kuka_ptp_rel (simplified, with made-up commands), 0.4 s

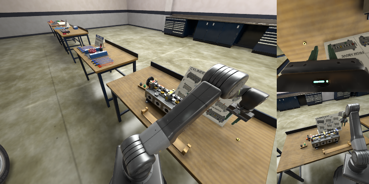R joints 65 59 49 0 72 -4, 284 -635 112, 0 0 -100, 88 48 0, 33. Torso joints 453. Base. Camera -85 -5 703, 75 -1 -66, -2 -100 0

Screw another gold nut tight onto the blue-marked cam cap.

PTP_REL {A1 6.46, A2 7.57, A3 -8.43, A4 0.04, A5 0.74, A6 -28.86}
